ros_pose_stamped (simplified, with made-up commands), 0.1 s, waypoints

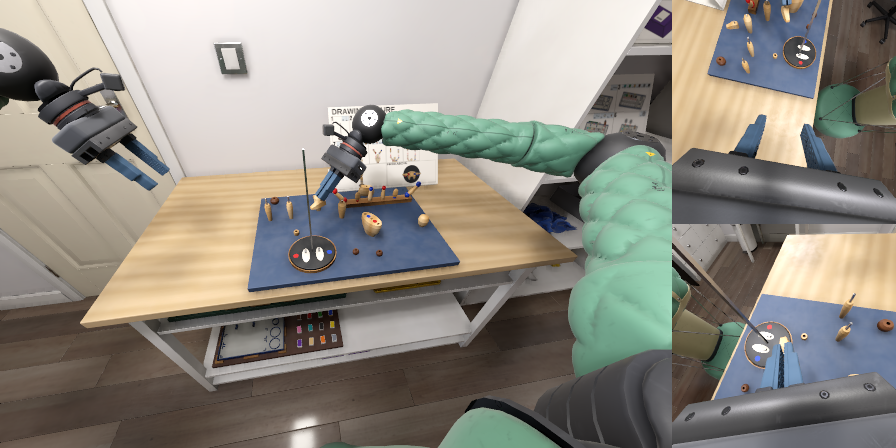R 638 -137 154, -23 67 -70, 95 32 0, 3. L 636 196 262, -7 -50 -86, -99 14 0, 49. Camera 142 -25 485, 73 -22 -65, -29 -96 0
right_pose: {position: {x: 0.6383, y: -0.1374, z: 0.1542}, orientation: {x: -0.537, y: -0.751, z: -0.223, w: 0.313}}
right_gripper: {position: 0.0034}
left_pose: {position: {x: 0.6361, y: 0.1963, z: 0.2620}, orientation: {x: 0.633, y: -0.729, z: 0.171, w: 0.197}}
left_gripper: {position: 0.0490}

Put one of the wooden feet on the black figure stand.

right_pose: {position: {x: 0.6266, y: -0.0889, z: 0.1496}, orientation: {x: -0.337, y: -0.860, z: -0.140, w: 0.358}}
right_gripper: {position: 0.0000}
left_pose: {position: {x: 0.6356, y: 0.1972, z: 0.2621}, orientation: {x: 0.634, y: -0.728, z: 0.171, w: 0.197}}
